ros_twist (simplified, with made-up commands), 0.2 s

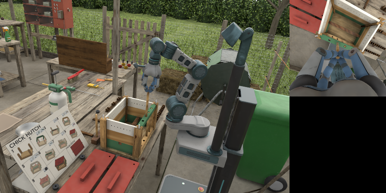R 381 138 417, 8 3 -100, -37 -93 -5, 7, tips 0 -13 156, 13 0 157, 0 13 157, -13 0 157. Base. Camera 57 1245 950, 26 -85 -45, -94 -33 8

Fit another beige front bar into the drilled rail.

twist: {linear: {x: -0.004, y: 0.001, z: -0.156}, angular: {x: 0.00, y: 0.00, z: 0.00}}
gripper: {position: 0.000}
thumb: {thumb_x: 0.000, thumb_y: 0.000, thumb_z: 0.000}
index: {index_x: 0.000, index_y: 0.000, index_z: 0.000}
middle: {middle_x: 0.000, middle_y: 0.000, middle_z: 0.000}
ring: {ring_x: 0.000, ring_y: 0.000, ring_z: 0.000}
cmd_vel: {linear: {x: 0.000, y: 0.000}, angular: {z: 0.00}}
